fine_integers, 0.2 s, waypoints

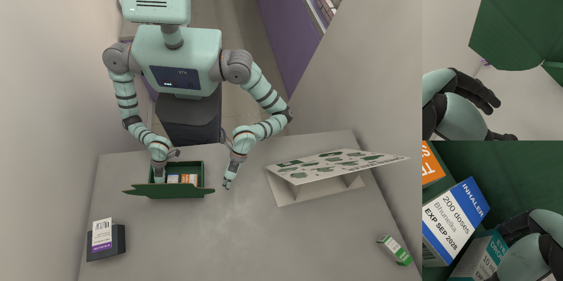R 456 -53 842, 5 -28 -96, 99 16 0, 69, tips 13 -1 105, 18 83 106, 3 79 105. L 429 254 934, 17 -3 -99, -97 19 -17, 36, tips 13 -15 105, 17 -63 105, 3 -64 105. Base. Camera 627 245 1713, -42 -10 -90, -15 99 -4
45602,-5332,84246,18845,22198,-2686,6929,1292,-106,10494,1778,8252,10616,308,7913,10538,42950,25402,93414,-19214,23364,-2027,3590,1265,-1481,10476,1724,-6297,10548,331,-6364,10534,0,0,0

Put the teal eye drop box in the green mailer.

45553,-5274,82700,18852,22251,-2649,5455,1240,829,10583,1781,8004,10760,321,7295,10532,42946,25415,93403,-19203,23376,-2021,3112,1265,-1781,10476,1725,-6022,10547,330,-6058,10537,-1,5,3
